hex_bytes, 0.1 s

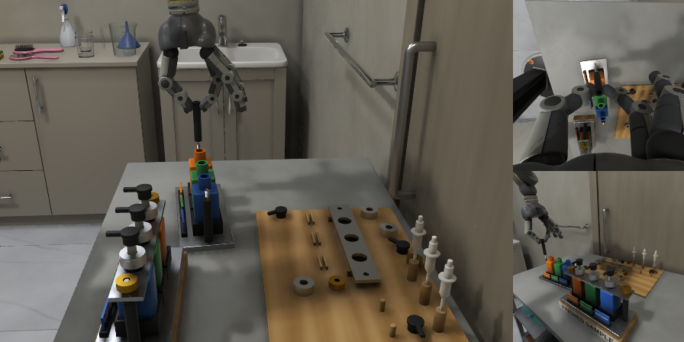R -126 327 1049, 7 100 -1, 100 -7 -1, 9, tips 0 -16 175, 30 94 176, 0 16 177, -30 94 176. Camera 537, 0 42 91, 100 0 0

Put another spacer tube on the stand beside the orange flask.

7FF7F8826800800800FFF800800800800800800800800800800800800
